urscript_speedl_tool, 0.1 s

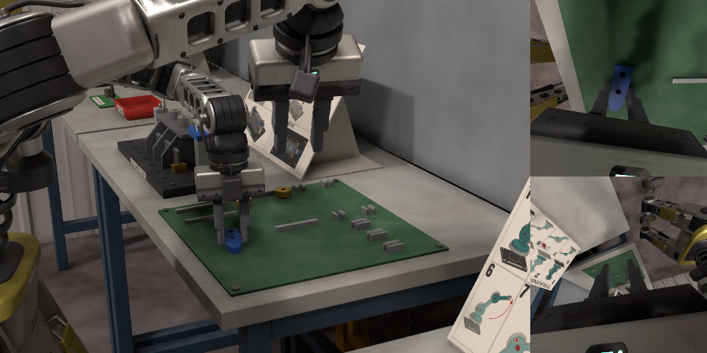R 27 266 925, -7 92 40, -99 -1 -16, 30. L -75 553 1354, 0 100 0, 99 0 15, 28. Base. Camera 1395, -1 32 95, 100 4 0

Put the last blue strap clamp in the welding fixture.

speedl(in_tool([0.000, 0.000, 0.000, 0.00, 0.00, 0.00]), a=5) # right
rq_move(186) # right
speedl(in_tool([0.000, 0.000, 0.000, 0.00, 0.00, 0.00]), a=5) # left
rq_move(254) # left
set_base([0.000, 0.000, 0.00])
